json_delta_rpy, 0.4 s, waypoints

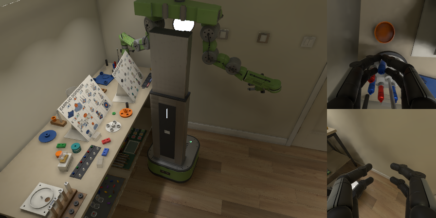R 264 -546 154, 67 51 -54, 60 -80 0, 40, tips 18 -28 147, 18 28 146, -18 28 146, -18 -28 147. L 353 642 85, 0 0 -100, -96 -30 0, 0, tips 18 7 147, 18 -7 147, -18 -16 147, -18 17 147. Base. Camera -1349 -475 1150, 70 30 -64, 38 -92 -1

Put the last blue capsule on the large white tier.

{"right": {"position": {"x": 0.5, "y": 0.5, "z": 0.2}, "rotation": {"roll": -0.1, "pitch": 0.0, "yaw": 0.0}, "thumb": {"thumb_x": 0.0, "thumb_y": 0.5, "thumb_z": 0.2}, "index": {"index_x": 0.0, "index_y": 0.5, "index_z": -0.1}, "middle": {"middle_x": 0.0, "middle_y": 0.2, "middle_z": 0.1}, "ring": {"ring_x": 0.0, "ring_y": 0.0, "ring_z": -0.5}}, "left": {"position": {"x": 11.7, "y": 12.2, "z": -0.2}, "rotation": {"roll": 0.2, "pitch": -0.2, "yaw": 1.9}, "thumb": {"thumb_x": 0.0, "thumb_y": 0.3, "thumb_z": -1.2}, "index": {"index_x": 0.0, "index_y": 1.0, "index_z": -1.8}, "middle": {"middle_x": 0.0, "middle_y": 5.1, "middle_z": -1.8}, "ring": {"ring_x": 0.0, "ring_y": -5.0, "ring_z": -1.7}}}
